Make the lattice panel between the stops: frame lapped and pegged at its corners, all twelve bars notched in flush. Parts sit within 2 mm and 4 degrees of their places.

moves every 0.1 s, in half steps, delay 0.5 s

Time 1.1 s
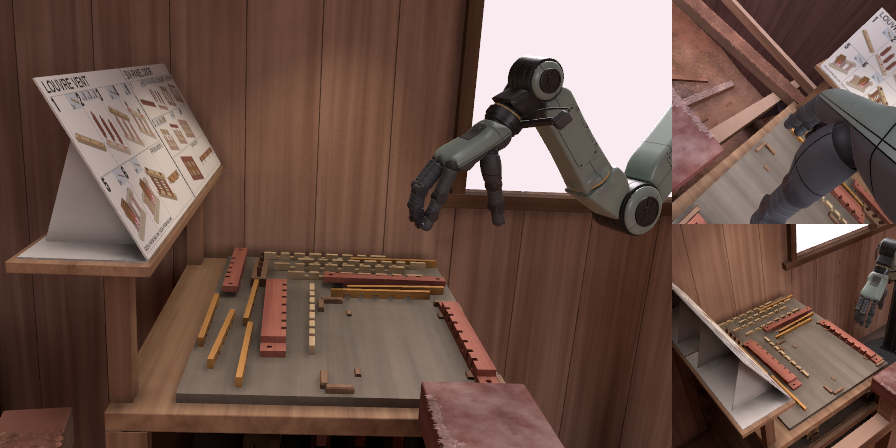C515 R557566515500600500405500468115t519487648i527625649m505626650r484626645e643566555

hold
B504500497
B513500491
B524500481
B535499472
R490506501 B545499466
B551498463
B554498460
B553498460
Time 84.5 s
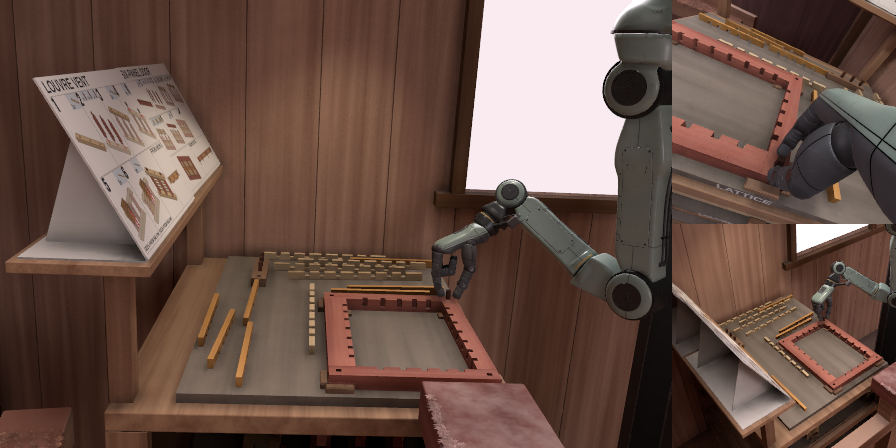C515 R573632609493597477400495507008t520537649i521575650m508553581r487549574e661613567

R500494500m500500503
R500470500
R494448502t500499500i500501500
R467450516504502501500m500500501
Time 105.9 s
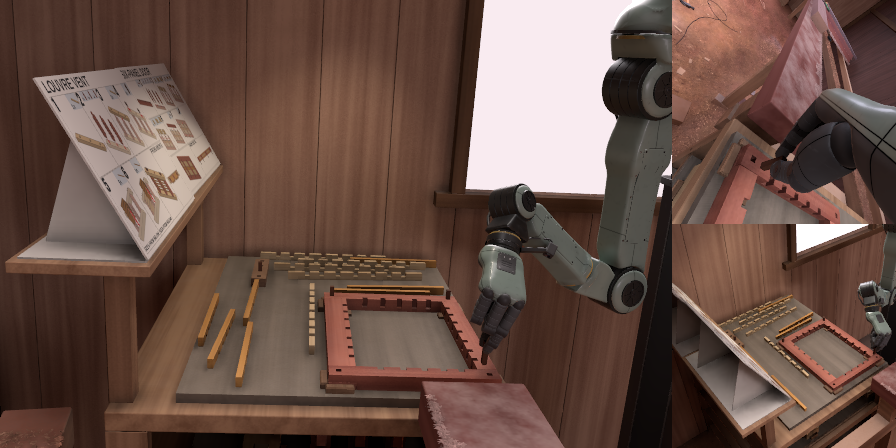C515 R576623518473596497494495400000t520545648i522568650m508554576r486552567e654614578

R501510502494500500500
R501514504494498500500
R501514502
R500514500
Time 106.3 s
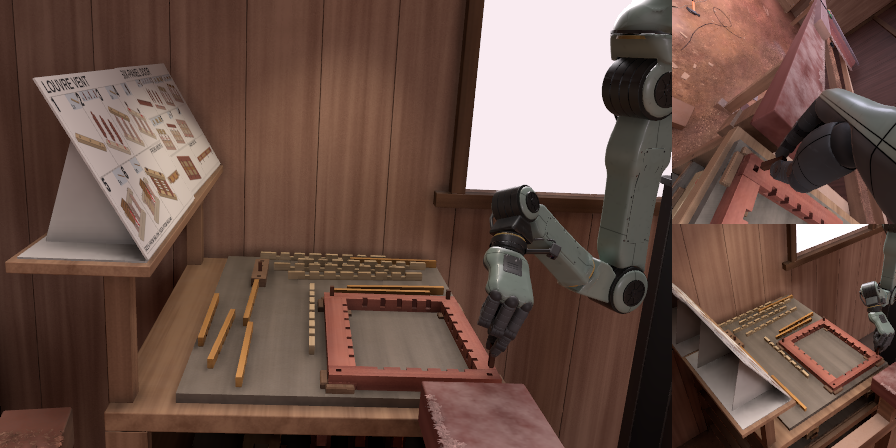C515 R577623517474596496497495400000t520545648i522568650m508554576r486552567e655614579

R500512500
R500510500
hold
hold
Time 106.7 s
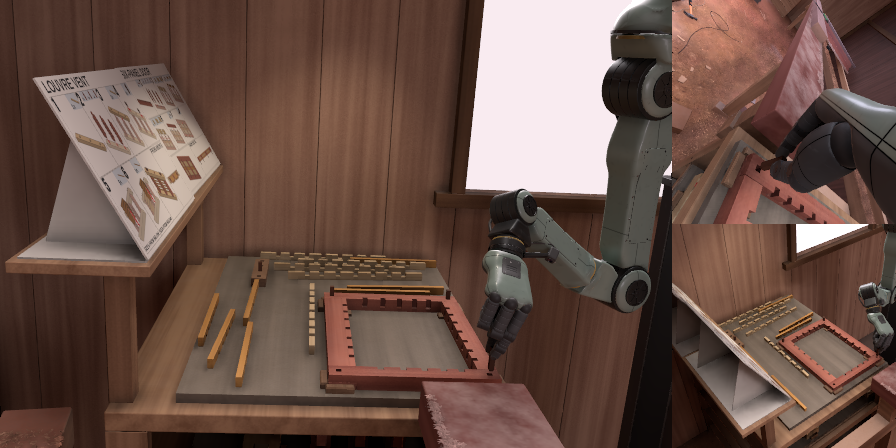C515 R577625517474596492497491400000t520545648i522568650m508554576r486552567e657614580

hold
R500506500
R500510500
R500512500
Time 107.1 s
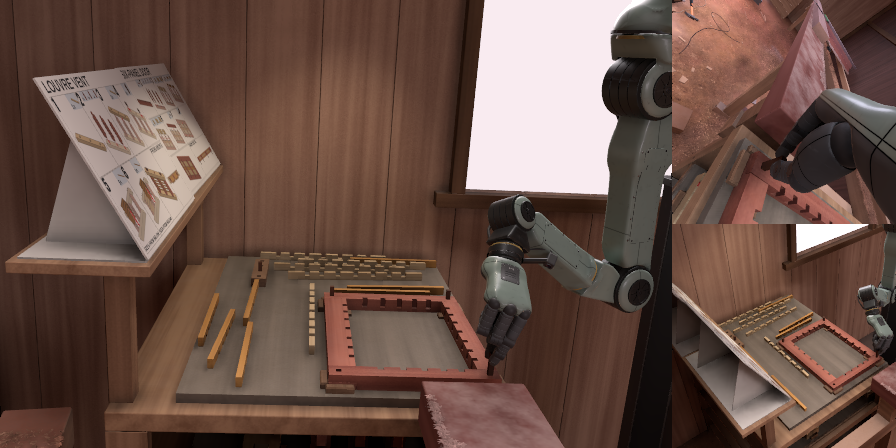C515 R577627517474596492497491400000t520545648i522568650m508554576r486552567e658614580

R500512500
R502512499
R502510499
R500508500
R500506500t501507498i501493498
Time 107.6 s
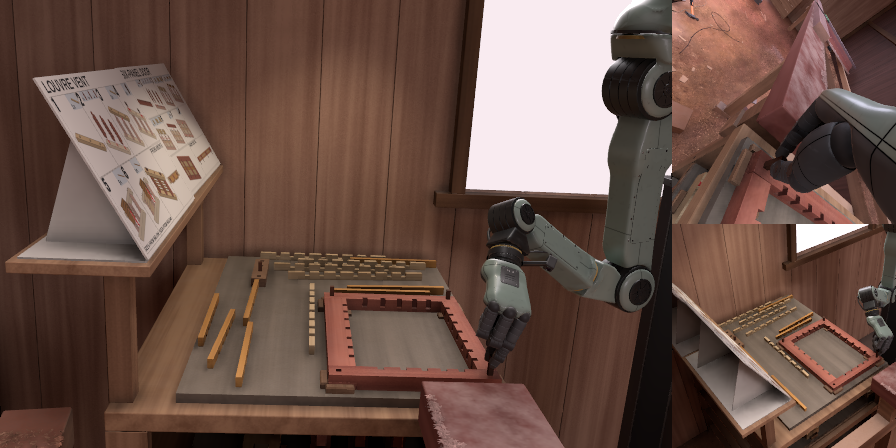C515 R577629517474596492497491400000t520545648i522568650m508554576r486552567e659614580

R500504500t500502499i500497499
Rt500499500i500501500
hold
Ri500501500
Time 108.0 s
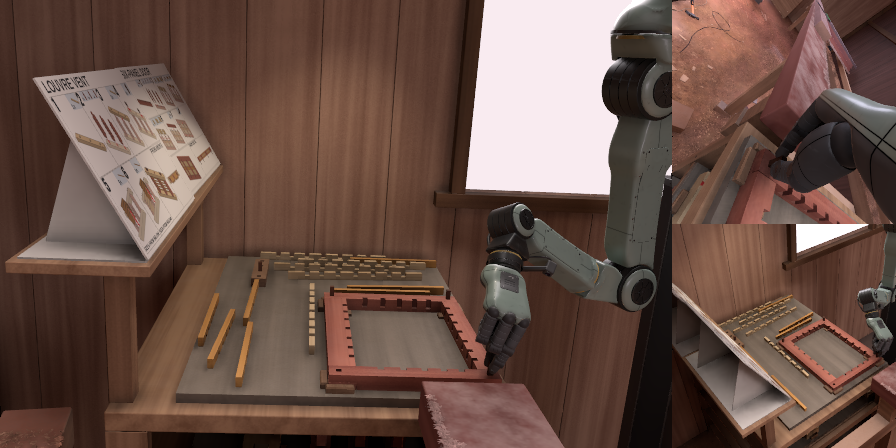C515 R577631517474596492497491400000t519545648i522568650m508554576r486552567e660614581

Rt500499500i500501500
Rt500497500i499503500
Rt500494500i499505500m500499503r500498503
Rm500498505r500497507
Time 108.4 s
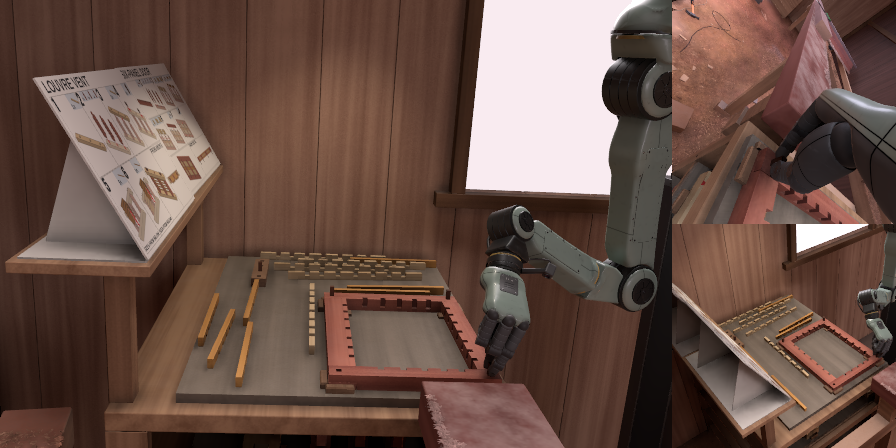C515 R577632517474596492497491400000t519544648i521569650m508554576r486552567e661614581

Ri500502500m500499509r500497508
Rm499501506r500498507
Rm500500504r500500505
Rm500500503r500500504
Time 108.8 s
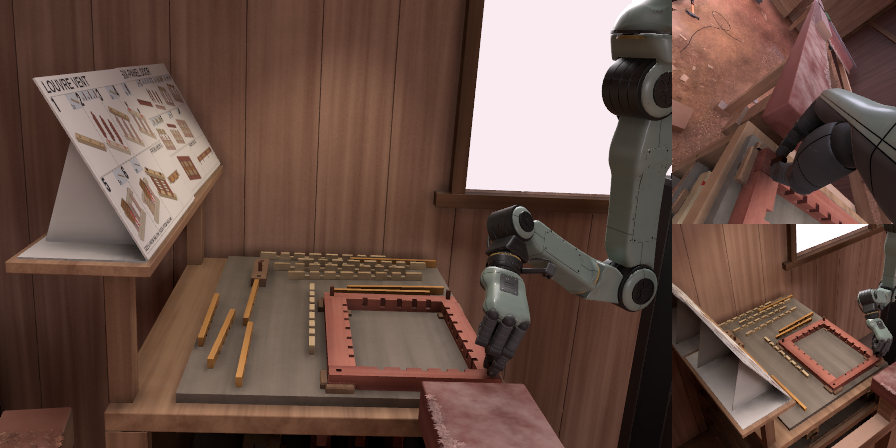C515 R577632517474596492497491400001t519543648i521571650m508554576r486552567e661614581

Rm500500503
hold
R500496500m500500502
R499474503500502500500m500500502
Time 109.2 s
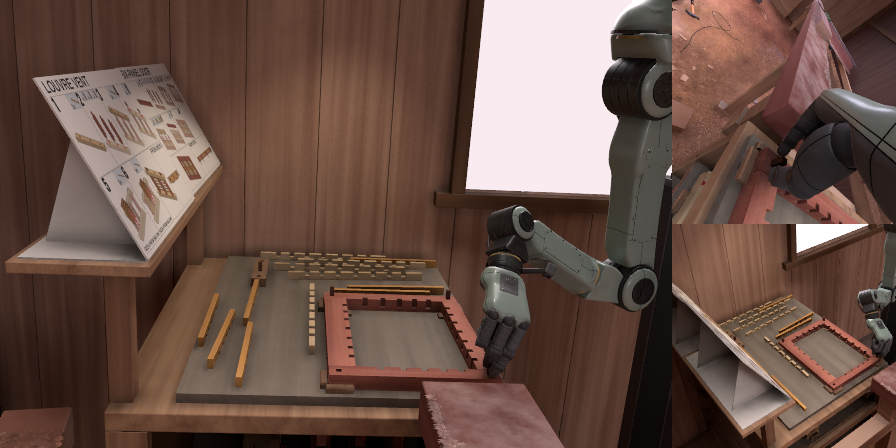C515 R577632517474596492497491400007t519538648i521575650m508553584r487548576e661614581

R491452512500504500500t500498500i499501500
R468458535500512500500
R445476560500520500500
R435490574502526499500i500501500
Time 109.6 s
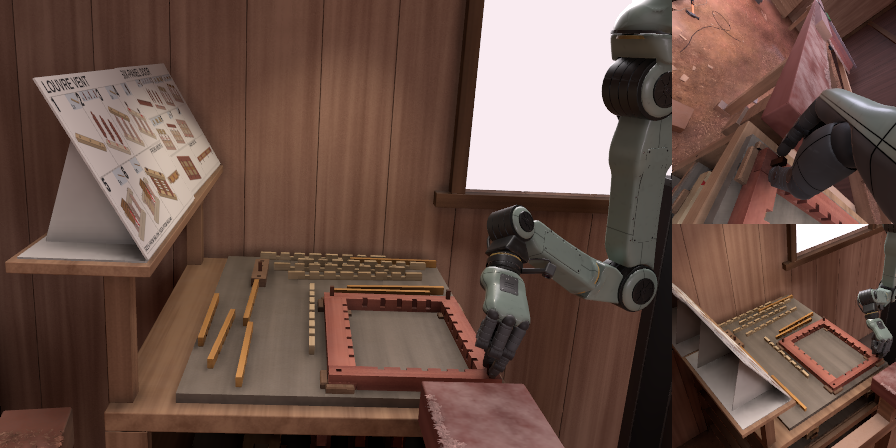C515 R577632517474596492497491400007t519538648i521575650m508553588r487548579e660614581

R432496577502528499500
R431500575502528499500
R431500575503528501500
R432500577503528501500
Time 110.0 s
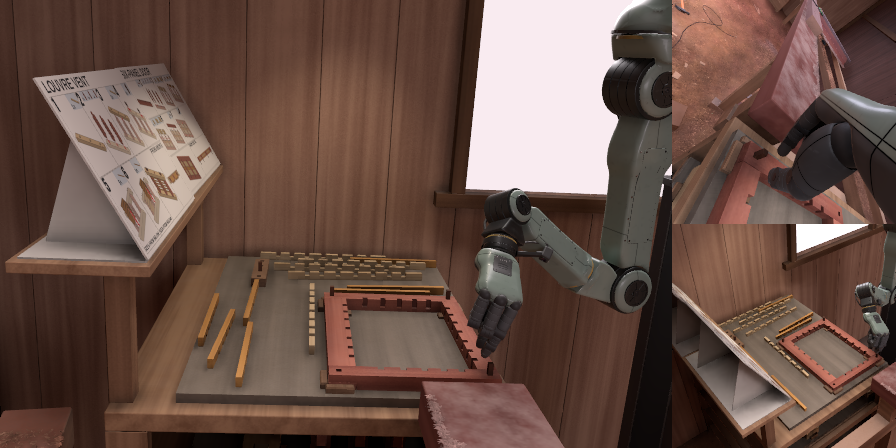C515 R572624522473596494491491401009t519536648i521576650m508553589r487548580e657614579

R432500577503528501500
R432500577503528501500
R431502575503526501500
R431502575503526501500
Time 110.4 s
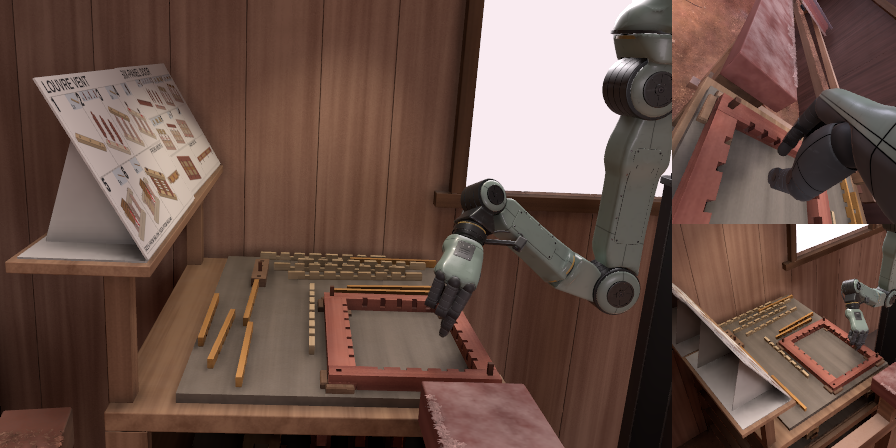C515 R557623539474596499471491405010t519536648i521576650m508553589r487548580e650614577

R430500578502528499500
R430500578502528499500
R431500575503528501500
R431500575503528501500
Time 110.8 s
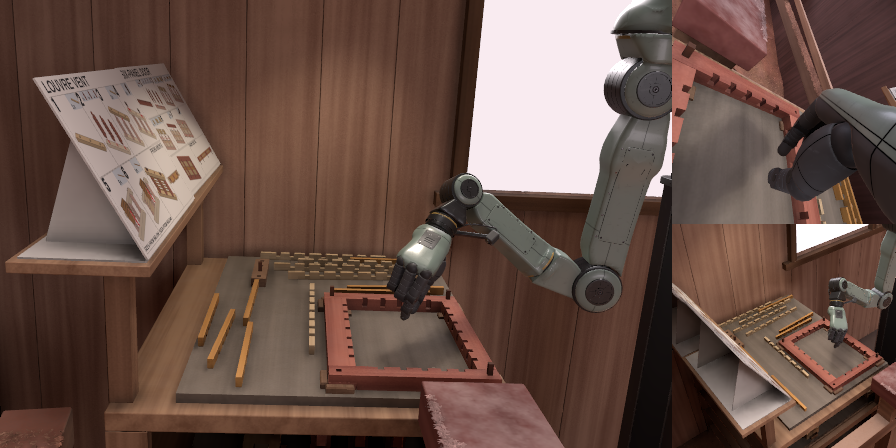C515 R542623556474596505452492413010t519536648i521576650m508553589r487548580e642614578

R432500577503528501500
R430500578503528501500
R429500576503526501500
R431500575503526501500
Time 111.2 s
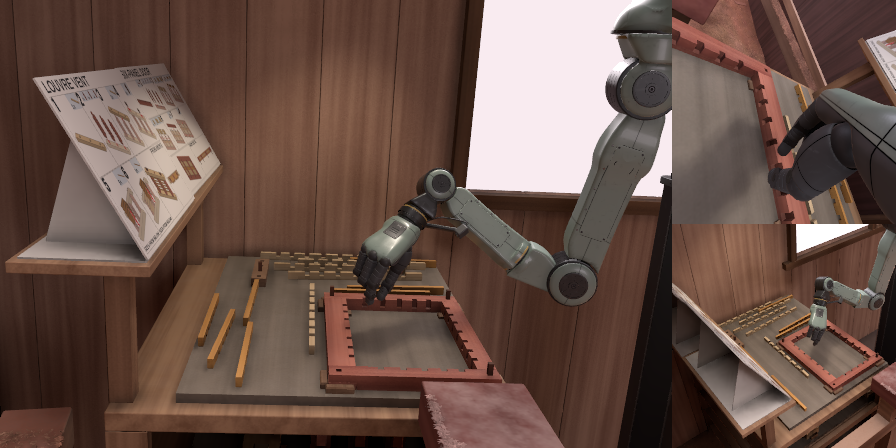C515 R526623573477597511435493424010t519536648i521576650m508553589r487548580e630612580

R432500577502528499500
R432500577500528500500
R429500576501528502500
R429500576503528501500
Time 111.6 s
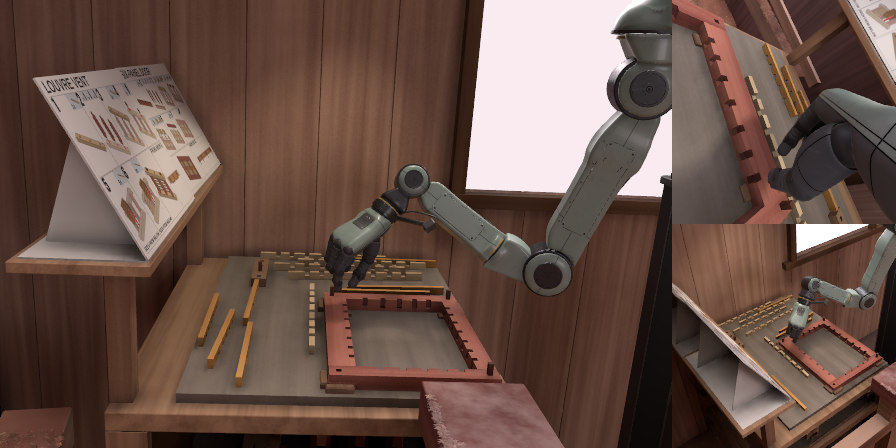C515 R509623592480597517419493441010t519536648i521576650m508553589r487548580e616608586

R431500575503526501500
R431500575503526501500
R429500576503528501500
R430500578503528501500
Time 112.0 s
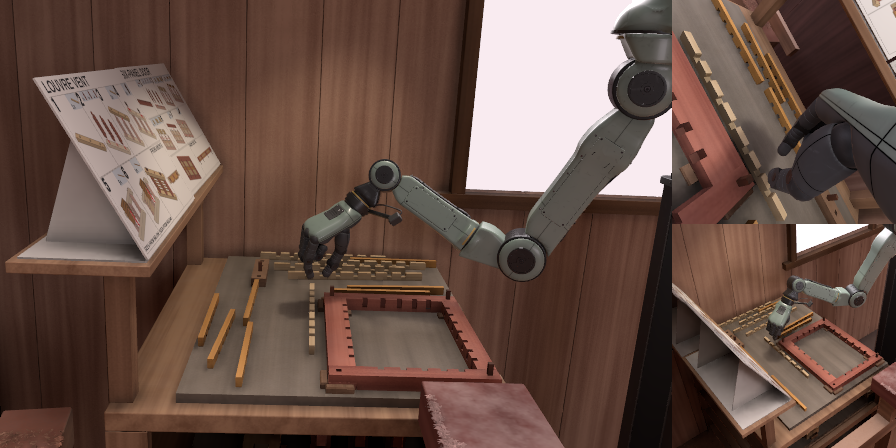C515 R496623607484597519410494457010t519536648i521576650m508553589r487548580e607603590

R431500575503526501500
R439502568503524501500
R445506560503522501500
R456510545503516503500
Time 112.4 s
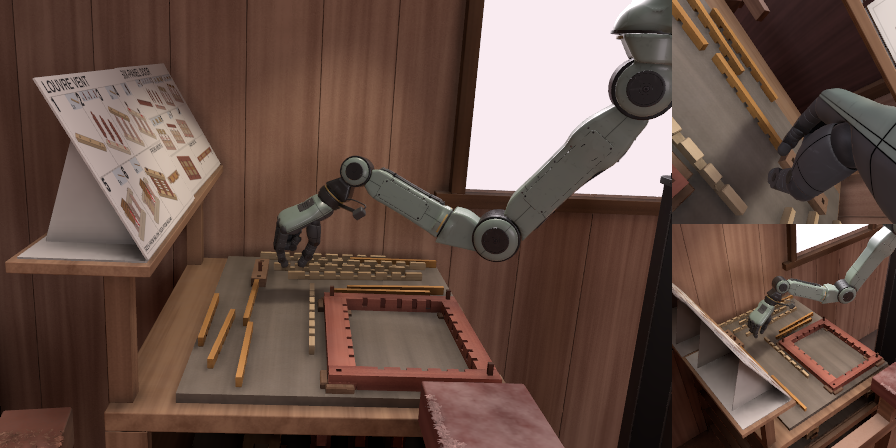C515 R480623624490597523403495477010t519536648i521576650m508553589r487548580e594595596

R468514530501510504500
R483514517501506502500
hold
hold
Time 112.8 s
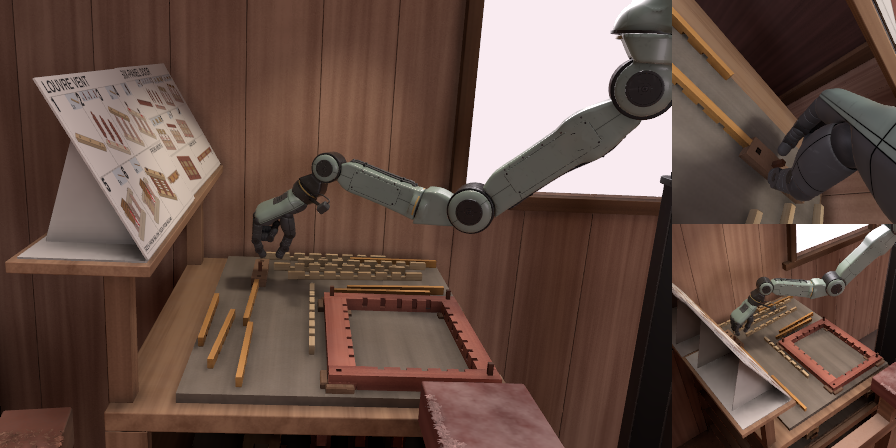C515 R466624640495597525400496496010t519536648i521576650m508553589r487548580e581581603

hold
hold
R500516500
R500530500
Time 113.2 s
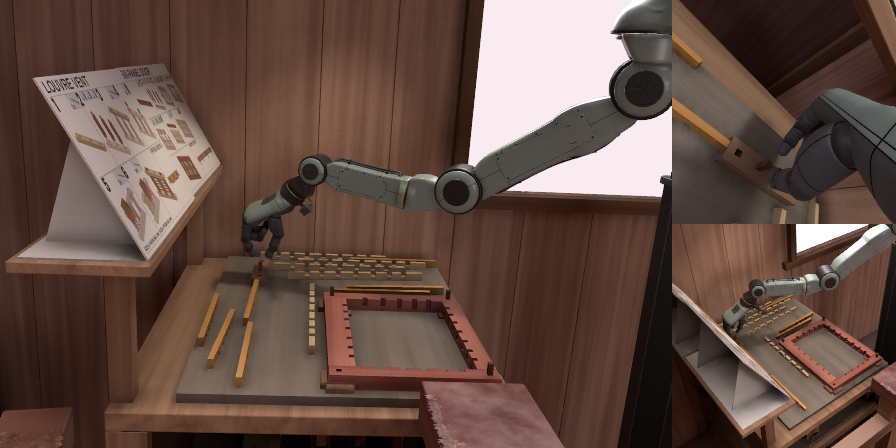C515 R460626647496597525400495503010t519536648i521576650m508553589r487548580e573572606

R500532500
R499524498
R499514498
hold
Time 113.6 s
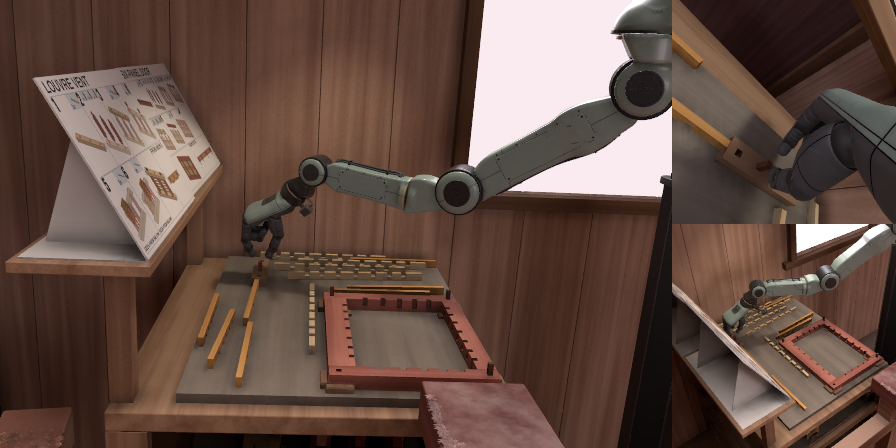C515 R460626646496597526400495503010t519536648i521576650m508553589r487548580e574572606

hold
Rt500501500i500498500
Rt500504500i500495500
Ri500495500
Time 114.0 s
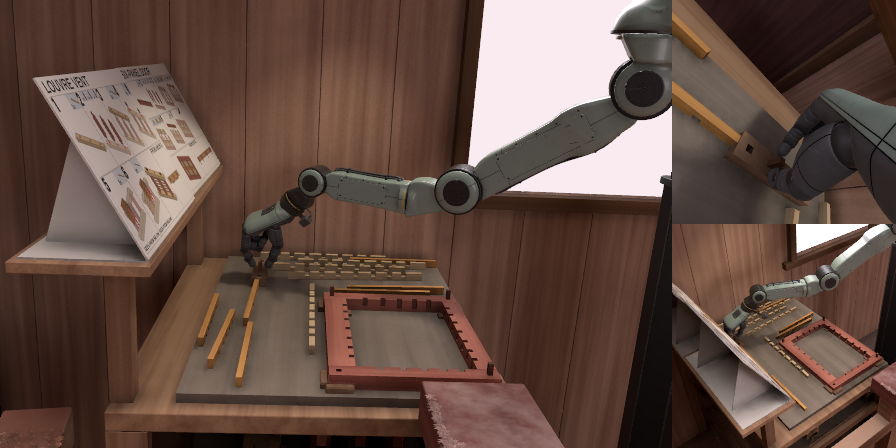C515 R460633646496597526400495503010t519536648i521576650m508553589r487548580e573572606

Rt500504500i501494500
Rt500504500i501494500
Rt500504500i501494500
Rt500504500i500494500
Rt500501500i500497499
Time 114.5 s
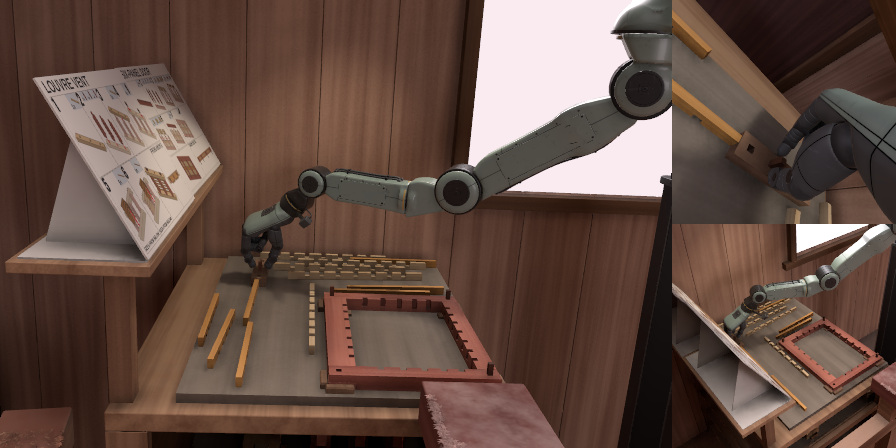C515 R460633646496597526400495503006t519538648i521573650m508553589r487548580e573572606

Rt501504498i501494497m500499499r500500499
Rt501508497i501491496m500499496r500500496
Rt502510497i502490497
R500494500m500500496r500500496
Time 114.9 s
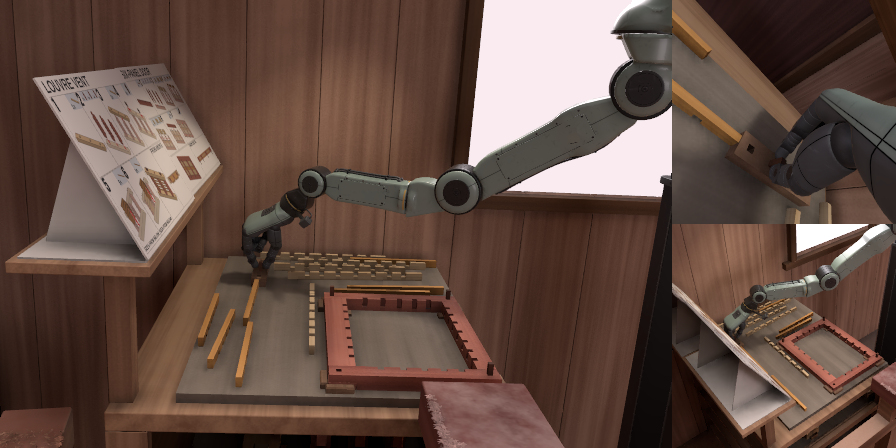C515 R460633646496597526400495503000t519542649i522568651m508553589r487548580e573572606

R500486500t501509498i502490497m500500496r500500497
R500480500m500500496r500500497
R502476499m500500496r500501497
R502472499
